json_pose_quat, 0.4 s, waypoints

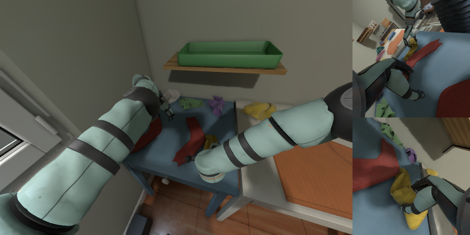R 515 -17 763, 18 -5 -98, 95 -25 19, 32, tips 13 16 105, 18 61 106, 4 61 105. L 623 246 842, 0 -1 -100, 13 99 -1, 53, tips 13 -7 105, 18 -72 105, 3 -72 105. Base. Head 17 29. Camera 218 28 1260, 68 26 -68, 29 -96 -8
{"right": {"position": [0.515, -0.017, 0.763], "rotation": [0.076, 0.787, 0.610, 0.058], "gripper": 0.032, "thumb": [0.013, 0.016, 0.105], "index": [0.018, 0.061, 0.106], "middle": [0.004, 0.061, 0.105]}, "left": {"position": [0.623, 0.246, 0.842], "rotation": [0.000, -0.063, -0.998, 0.004], "gripper": 0.053, "thumb": [0.013, -0.007, 0.105], "index": [0.018, -0.072, 0.105], "middle": [0.003, -0.072, 0.105]}, "base": [0.000, 0.000, 0.000], "head": [0.300, 0.500]}

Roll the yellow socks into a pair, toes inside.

{"right": {"position": [0.519, -0.018, 0.764], "rotation": [0.010, 0.791, 0.611, 0.011], "gripper": 0.000, "thumb": [0.016, 0.053, 0.091], "index": [0.017, 0.038, 0.098], "middle": [0.004, 0.050, 0.101]}, "left": {"index": [0.018, -0.071, 0.105]}}
